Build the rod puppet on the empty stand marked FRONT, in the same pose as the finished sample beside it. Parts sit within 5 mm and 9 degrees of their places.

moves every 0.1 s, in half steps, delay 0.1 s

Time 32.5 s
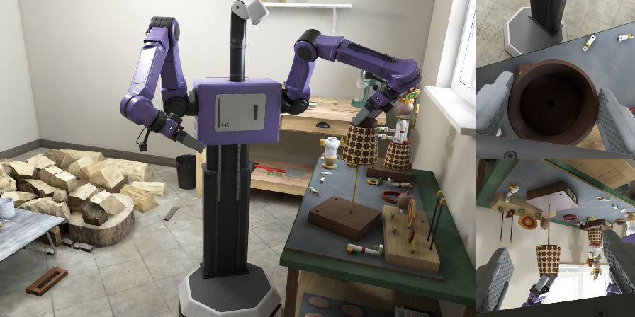C519 R473590535575560527457514589094e442506586 L615578579460582542572501569085e567515599

L500590500e496534462
L500598502e502536464
L500600504e515528472
L500600502
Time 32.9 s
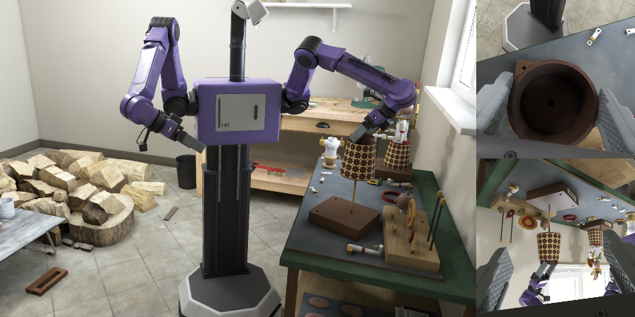C519 R473590535575560527457514589094e441506586 L615594579460581542572501569085e566521593

L500600504
L500600502
L500600502
L500598502e516550466
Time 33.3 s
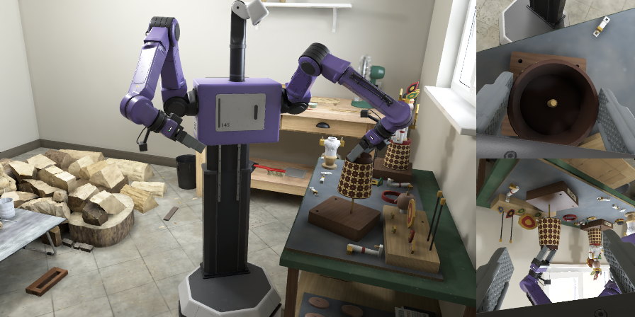C519 R473590535575560527457514589094e441506586 L615610580459581542572501569085e570526588

L500594502e514552466
L500580502
L500562502
L500542502
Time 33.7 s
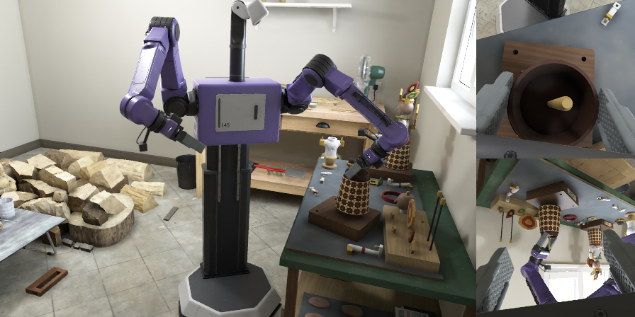C519 R473590535575560527457514589094e441506586 L615629580459581542572501569085e573535583

L500526502
L500512500
L498506500500500500510
hold
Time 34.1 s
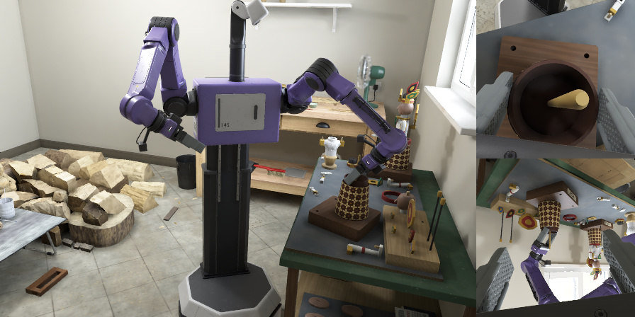C519 R473590535576560527457514589094e442506586 L615633580460581542572501569085e575538581

hold
hold
R500500500
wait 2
L511480491
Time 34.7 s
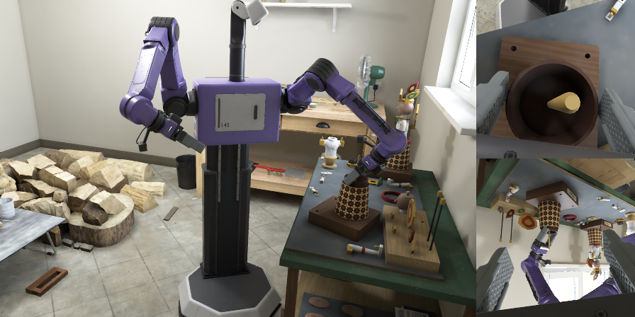C519 R473590535576560527457514589094e441506586 L615633580459581541573501569094e575538581

L522458480
L531426471e510476515
L531404469e509466523
L518376480e497450532
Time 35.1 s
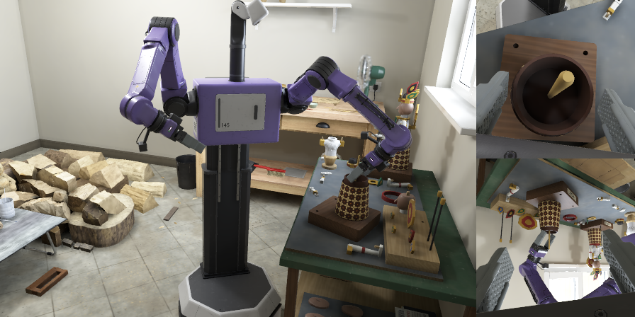C519 R473590535576560527457514589094e441506586 L618627577459581542572501569094e576536582

L503362494e487436544
L495372507e479438545
L489398511
L491438509
